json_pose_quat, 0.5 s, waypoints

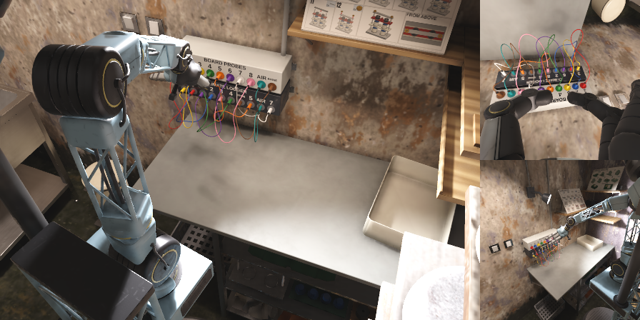R 613 260 468, 56 30 -78, -23 95 20, 24, tips 0 -25 158, 30 125 157, 0 23 160, -30 125 157. Base. Camera -249 -486 1239, 59 37 -72, 52 -85 -2
{"arm": {"position": [0.613, 0.260, 0.468], "rotation": [0.307, -0.077, 0.939, 0.132], "gripper": 0.024, "thumb": [0.000, -0.025, 0.158], "index": [0.030, 0.125, 0.157], "middle": [0.000, 0.023, 0.160], "ring": [-0.030, 0.125, 0.157]}, "base": [0.000, 0.000, 0.000]}

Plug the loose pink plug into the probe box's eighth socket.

{"arm": {"position": [0.644, 0.338, 0.421], "rotation": [0.188, -0.034, 0.905, 0.379]}}
